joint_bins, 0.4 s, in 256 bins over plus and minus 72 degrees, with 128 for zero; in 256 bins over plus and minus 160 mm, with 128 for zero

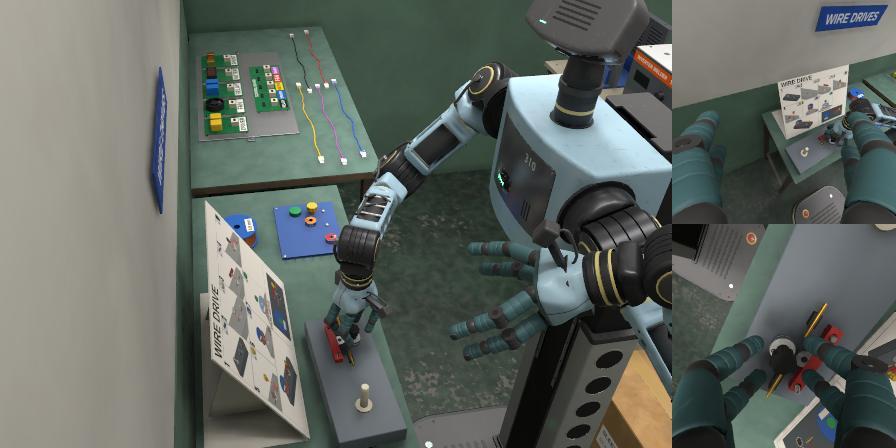R joints 36 16 -62 99 38 -101 32, 394 -21 83, 2 0 -100, 85 53 1, 35, tips 19 -26 131, 19 25 131, -19 26 131, -19 -25 131. L joints -23 57 84 139 -67 90 -83, 328 332 510, 74 -44 -51, -45 -89 10, 112, tips 19 66 131, 19 -66 131, -19 -66 131, -19 66 131. Torso joints 785. Base. Camera 596 837 1056, -15 -77 -62, -98 18 1

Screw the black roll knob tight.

141 137 110 136 132 144 55 79 128 128 128 128 128 128 128 128 128 128 128 128 128 128 128 128 128 128 128 255 128 128 128 128 128 128 128 128 128 128 128 128 128 128 128 128
